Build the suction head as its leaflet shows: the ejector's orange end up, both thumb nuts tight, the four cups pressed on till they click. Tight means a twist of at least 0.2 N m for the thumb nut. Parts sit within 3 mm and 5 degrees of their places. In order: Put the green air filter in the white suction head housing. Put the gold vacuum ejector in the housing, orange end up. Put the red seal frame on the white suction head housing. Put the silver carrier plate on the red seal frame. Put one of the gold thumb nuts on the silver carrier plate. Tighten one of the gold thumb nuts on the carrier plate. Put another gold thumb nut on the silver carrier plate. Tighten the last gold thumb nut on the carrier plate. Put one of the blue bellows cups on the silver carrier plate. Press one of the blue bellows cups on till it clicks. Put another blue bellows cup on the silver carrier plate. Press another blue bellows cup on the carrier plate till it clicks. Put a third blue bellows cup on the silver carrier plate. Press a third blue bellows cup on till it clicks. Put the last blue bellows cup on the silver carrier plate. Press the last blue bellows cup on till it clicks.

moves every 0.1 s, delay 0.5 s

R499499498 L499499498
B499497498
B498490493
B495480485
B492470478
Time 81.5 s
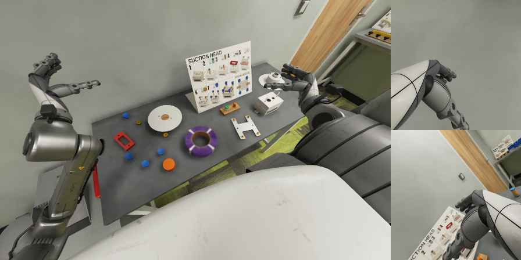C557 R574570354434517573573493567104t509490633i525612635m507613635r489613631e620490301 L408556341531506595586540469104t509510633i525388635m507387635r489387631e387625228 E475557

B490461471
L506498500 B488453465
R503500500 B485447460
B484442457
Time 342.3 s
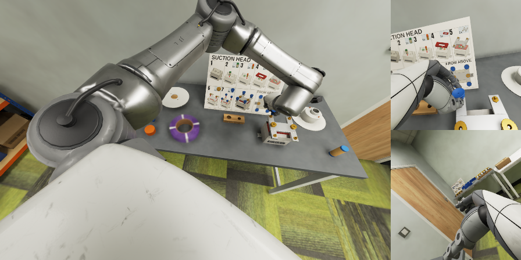C557 R642572220535517592594493466104t509490633i525612635m507613635r489613631e617492155 L594618354538592507514502401017t516466634i526431635m506434635r489453560e509533356 E538557

L498504498t496491497
L498505499t496491497
L498505500t496490497
L498505500t496490497
L499503500t496490497
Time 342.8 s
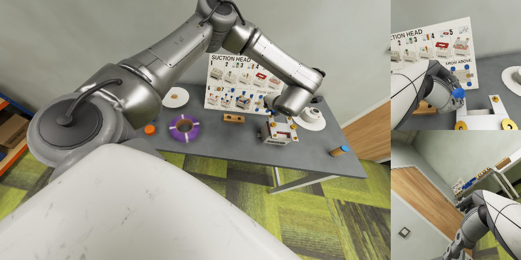C557 R642572220535517592594493466104t509490633i525612635m507613635r489613631e617492155 L594618354538592508514503401017t516466634i526431635m506434635r489453560e509533355 E538557

Lt496490497
Lt496488497i499507499
Lt496486496i499508498m500504498
Lt497491498i499506499m500503499
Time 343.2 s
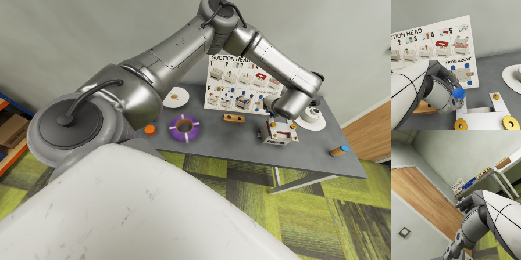C557 R642572220535517592594493466104t509490633i525612635m507613635r489613631e617492155 L594620354537593509514504401018t516466634i526431635m506434635r489453560e510534355 E538557

L499500500501500500500t499498499i499502499m500501499
L499499500502500500500t500500499i499500500m500500501
Lt500500499m500499500
L498499500501500500500t500500499i500499500m500499500
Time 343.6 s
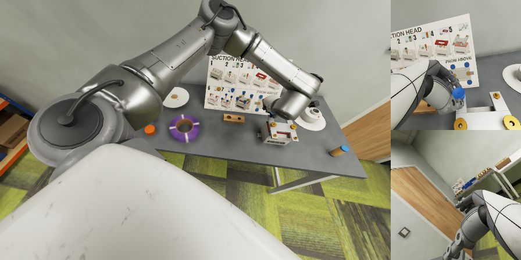C557 R642572220535517592594493466104t509490633i525612635m507613635r489613631e617492155 L594621354537593509514504401020t516467634i526429636m506433635r489453560e510534355 E538557

L498499500502499500500t500501500m500499499
L498498499t500503500i500496499m500496500
L499497499502500500500t499507500i500493499m500491500r500502504
L499496499r500501505
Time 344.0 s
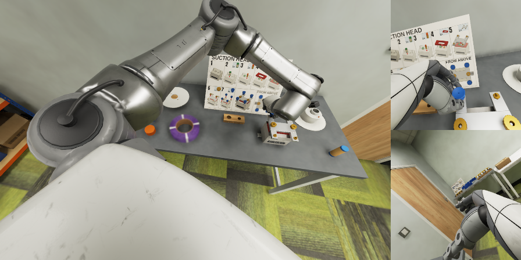C557 R642572220535517592594493466104t509490633i525612635m507613635r489613631e617492155 L594621354537592510514505401023t515469634i526428636m506432635r489453560e511534355 E538557

L499494500501500500500i500497500r500501506
L499490500502499500500r500501506
L498487500r500501505
L499486498502500500500i500501500r500502504
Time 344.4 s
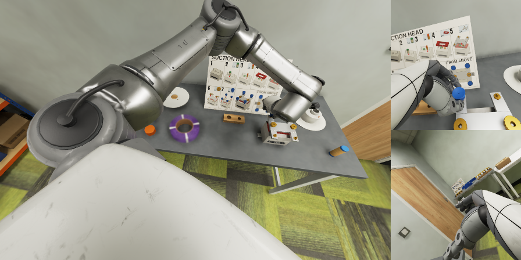C557 R642572220535517592594493466104t509490633i525612635m507613635r489613631e617492155 L594621354537592512515507401026t515471634i526427636m506431634r489453560e511534354 E538557

L502490494502500500500
L505495489503499501500
L507498486505499501500
L507500485506499501500
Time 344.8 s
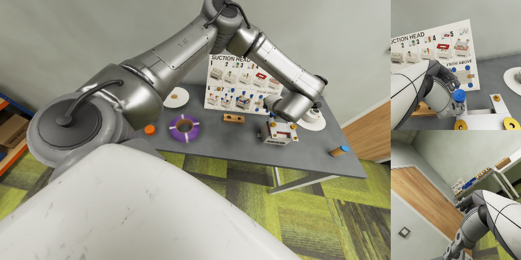C557 R642572220535517592594493466104t509490633i525612635m507613635r489613631e617492155 L594618354536592515515510402039t514477634i526421635m506422635r489455568e512532353 E538557

L504503489504499500500
L501505495
L499508499501500500500
L498509500
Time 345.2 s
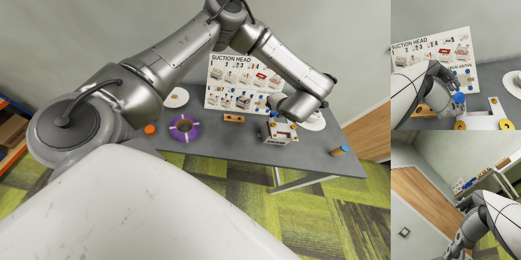C557 R642572220535517592594493466104t509490633i525612635m507613635r489613631e617492155 L595615351536592517516513402039t514477634i526422635m506422635r489457571e515530351 E538557

L499507500m500499501
L499508499m500499502
L499509500
L499509501m500499503
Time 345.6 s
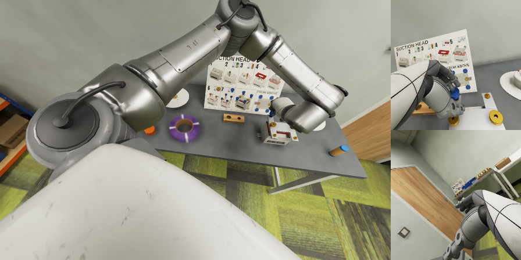C557 R642572221535517592594493466104t509490633i525612635m507613635r489613631e616492155 L597616348535591523517519403039t514477634i526422635m506422635r489457571e520532347 E538557

hold
hold
Lm498500504
hold
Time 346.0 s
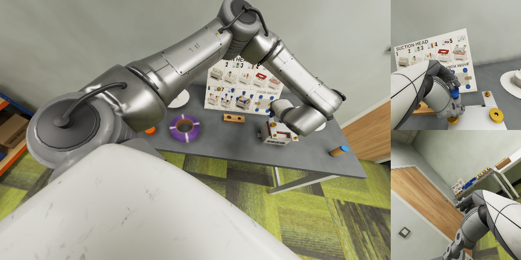C557 R642572221535517592594493466104t509490633i525612635m507613635r489613631e617493155 L598618348535590525517520403039t514477634i526422635m507422634r489457571e522533347 E538557

L498505501t500502500i500498500m498496504
L492495501499499500500
L481487503500496500500m498495503
L465486506499492499500
L451491507498490499500m501501498
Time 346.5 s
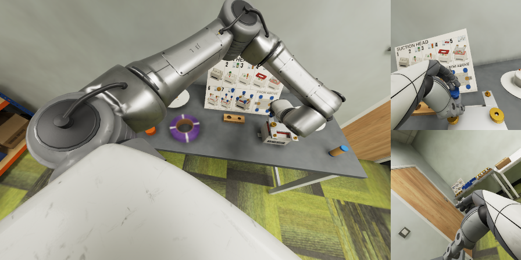C557 R642572221535517592594493466104t509490633i525612635m507613635r489613631e617493155 L598618348535590526517521404039t514477634i526422635m507422634r489457571e522533347 E538557

L445496508498488500500
L445499508498487501500
L446501509498487501500
L446502509498487500500
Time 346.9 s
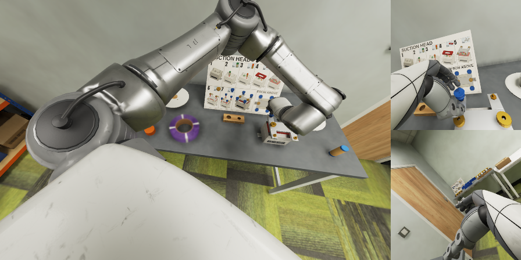C557 R641572221535517592594493466104t509490633i525612635m507613635r489613631e616492155 L589614349533590528522521405044t514479634i526420635m506418638r489457571e517529349 E538557

L446502509498488500500
L445502509498488500500e475491510
L445503509498487500500e478487507
L445503508498487501500
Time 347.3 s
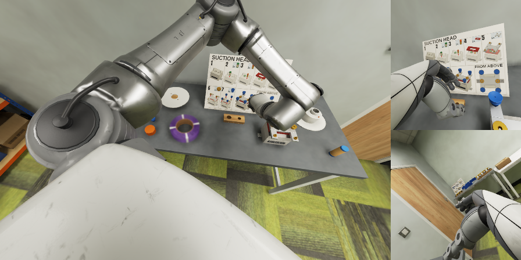C557 R642572220535517592594493466104t509490633i525612635m507613635r489613631e617492155 L567614352529591530539518410043t514479634i526420635m507419636r489457571e506528357 E538557

L446503508498487501500
L445504509498487500500
L445504510498487500500
L445504510498487500500
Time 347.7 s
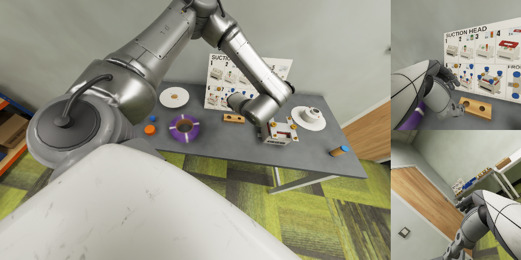C557 R642572220535517592594493466104t509490633i525612635m507613635r489613631e617492154 L547615356525591532552515416043t514479634i526420635m507419635r489457571e497526361 E538557

L446504509499487500500
L446505508499487499500
L446505508498488499500
L446505509498488500500
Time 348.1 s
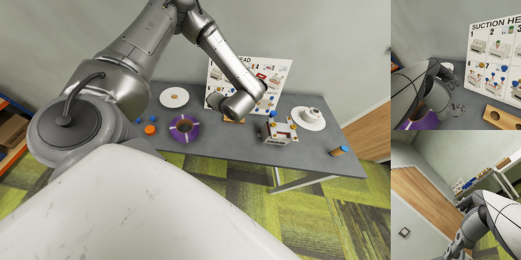C557 R642572220535517592594493466104t509490633i525612635m507613635r489613631e617493154 L521617361518592534569513428043t514479634i526420635m507419635r489457571e478525367 E538557

L446504509499487500500e455498496
L446505509499487499500e453496493
L447505509499488499500
L447505509499488499500
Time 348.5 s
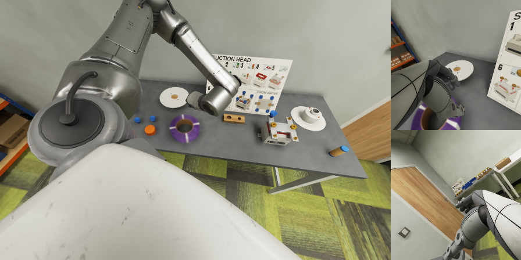C557 R642572220535517592594493466104t509490633i525612635m507613635r489613631e617493154 L498619365514593535581510442043t514479634i526420635m507419635r489457571e458525369 E538557

L447506508499488499500
L447506508499488499500
L447506509499488499500
L447506509499487499500
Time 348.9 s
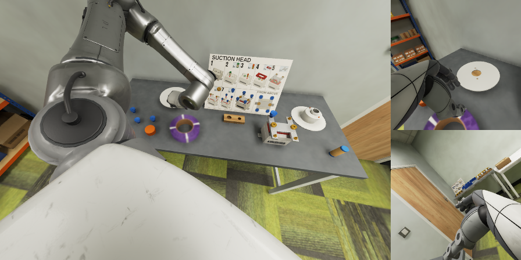C557 R642572220535517592594493466104t509490633i525612635m507613635r489613631e617493154 L478621368509593535589508456043t514479634i526420635m507419635r489457571e442524367 E538557

L447506509499487499500
L448506509500488499500
L448507508500488498500
L448508509500488498500
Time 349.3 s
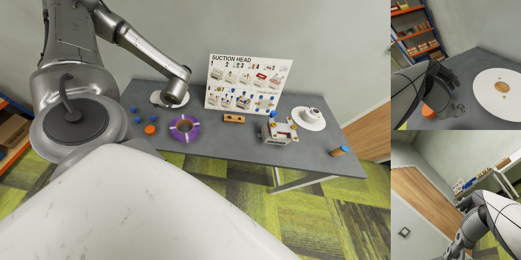C557 R642572220535517592594493466104t509490633i525612635m507613635r489613631e617493154 L452624373504594534597505475043t514479634i526420635m507419635r489457571e415523358 E538557

L448509509500488499500
L450510508500489499500
L457510508500491499500
L466511507500493499500
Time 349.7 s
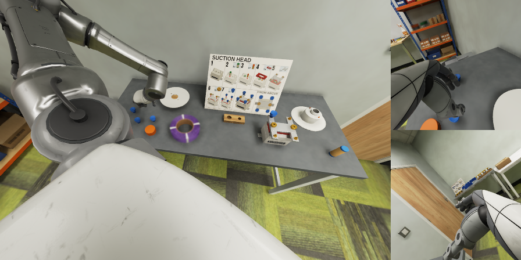C557 R642572220535517592594493466104t509490633i525612635m507613635r489613631e618493154 L433627377500594534600503491043t514479634i526420635m507419635r489457571e402522349 E538557

L480513504500495499500
L493512502
L499506500
hold
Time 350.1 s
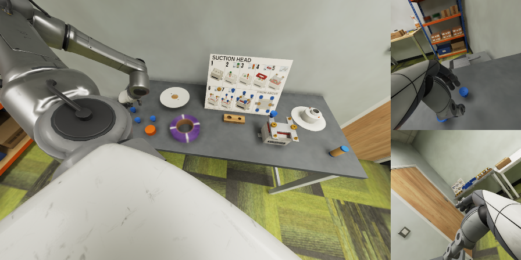C557 R642572221535517592594493466104t509490633i525612635m507613635r489613631e618493154 L409632382497594533600500509043t514479634i526420635m507419635r489457571e391521339 E538557

hold
L500499499
L500501500
L500508500
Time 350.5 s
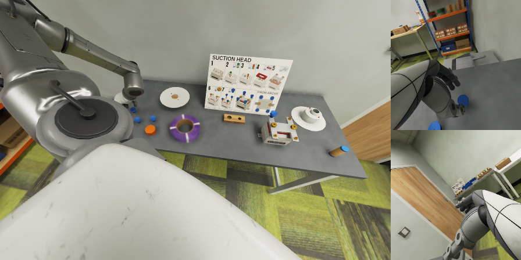C557 R642572221535517592594493466104t509490633i525612635m507613635r489613631e618493154 L403637383496594532599499514043t514479634i526420635m507419635r489457571e391523340 E538557

L500514500500499501500
L500518501
L500518502e514508515
L499514501e512506512
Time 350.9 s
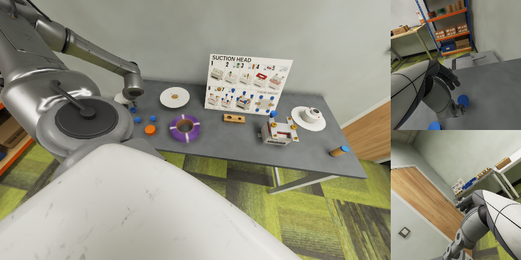C557 R642572221535517592594493466104t509490633i525612635m507613635r489613631e618493154 L404637383496594533599499514043t514479634i526420635m507419635r489457571e392523340 E538557

L499508501
hold
hold
hold
